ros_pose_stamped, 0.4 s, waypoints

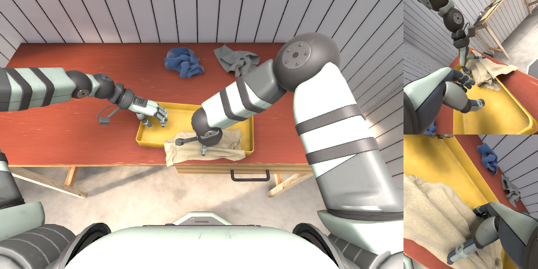R 432 -7 874, -15 2 -99, 99 -5 -15, 81, tips 13 -18 98, 17 81 106, 4 79 106, -10 81 102. L 463 160 940, -9 -18 -98, 3 98 -18, 36, tips 13 -15 104, 17 -64 105, 4 -64 105, -11 -64 102. Base. Head 0 62. Camera 120 2 1515, 47 0 -88, 0 -100 0
right_pose: {position: {x: 0.4324, y: -0.0073, z: 0.8739}, orientation: {x: -0.723, y: -0.687, z: 0.049, w: 0.058}}
right_gripper: {position: 0.0806}
right_thumb: {thumb_x: 0.0131, thumb_y: -0.0185, thumb_z: 0.0979}
right_index: {index_x: 0.0174, index_y: 0.0812, index_z: 0.1064}
right_middle: {middle_x: 0.0037, middle_y: 0.0795, middle_z: 0.1055}
right_ring: {ring_x: -0.0102, ring_y: 0.0811, ring_z: 0.1019}
left_pose: {position: {x: 0.4631, y: 0.1596, z: 0.9402}, orientation: {x: -0.019, y: -0.995, z: 0.090, w: 0.044}}
left_gripper: {position: 0.0363}
left_thumb: {thumb_x: 0.0126, thumb_y: -0.0149, thumb_z: 0.1043}
left_index: {index_x: 0.0175, index_y: -0.0637, index_z: 0.1053}
left_middle: {middle_x: 0.0039, middle_y: -0.0638, middle_z: 0.1054}
left_ring: {ring_x: -0.0108, ring_y: -0.0636, ring_z: 0.1025}
base: {forward: 0.0000, left: 0.0000, turn_left: 0.000}
head: {pan: 0.001, tilt: 1.082}

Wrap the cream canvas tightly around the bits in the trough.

right_pose: {position: {x: 0.4338, y: -0.0075, z: 0.8733}, orientation: {x: -0.723, y: -0.687, z: 0.049, w: 0.058}}
right_thumb: {thumb_x: 0.0127, thumb_y: -0.0200, thumb_z: 0.0979}
right_index: {index_x: 0.0174, index_y: 0.0921, index_z: 0.1023}
right_middle: {middle_x: 0.0037, middle_y: 0.0921, middle_z: 0.1028}
right_ring: {ring_x: -0.0102, ring_y: 0.0918, ring_z: 0.0989}
left_pose: {position: {x: 0.4634, y: 0.1594, z: 0.9401}, orientation: {x: -0.019, y: -0.995, z: 0.090, w: 0.044}}
left_gripper: {position: 0.0364}
left_thumb: {thumb_x: 0.0131, thumb_y: -0.0146, thumb_z: 0.1045}
left_index: {index_x: 0.0174, index_y: -0.0631, index_z: 0.1053}
left_middle: {middle_x: 0.0039, middle_y: -0.0637, middle_z: 0.1054}
left_ring: {ring_x: -0.0107, ring_y: -0.0637, ring_z: 0.1024}
base: {forward: -0.0002, left: 0.0000, turn_left: 0.000}
head: {pan: 0.004, tilt: 1.080}
